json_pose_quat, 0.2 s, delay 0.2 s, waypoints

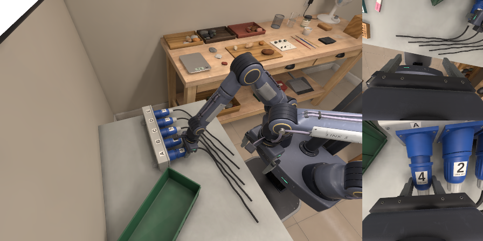R 520 -304 45, 23 -3 -97, -13 -99 0, 46. L 375 -43 316, 0 0 -100, 0 -100 0, 110. Camera 765 100 906, -30 -55 -78, -89 45 2
{"right": {"position": [0.520, -0.304, 0.045], "rotation": [0.007, 0.991, -0.065, 0.118], "gripper": 0.046}, "left": {"position": [0.375, -0.043, 0.316], "rotation": [0.001, -1.000, 0.000, 0.001], "gripper": 0.110}}

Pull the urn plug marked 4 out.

{"right": {"position": [0.509, -0.303, 0.043], "rotation": [0.006, 0.993, -0.061, 0.100], "gripper": 0.032}}
